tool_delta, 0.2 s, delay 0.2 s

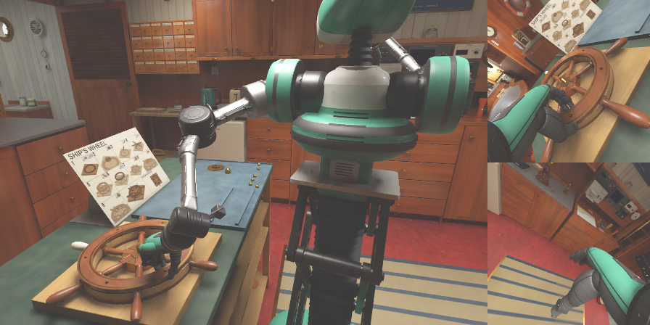R 549 86 1368, 0 100 0, 43 0 91, 96, tips 15 -12 123, 21 106 124, 4 106 125, -13 107 122, -28 104 102. L -199 480 575, -10 99 4, 76 10 -65, 28, tips 14 -26 124, 24 -69 125, 7 -70 126, -10 -41 58, -21 -38 54. Base. Camera 558, -1 34 94, 100 2 0

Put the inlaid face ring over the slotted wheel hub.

R500500500 L500500502500500500485t504470489i497516495m498517492r500500499l501500500 B500500500
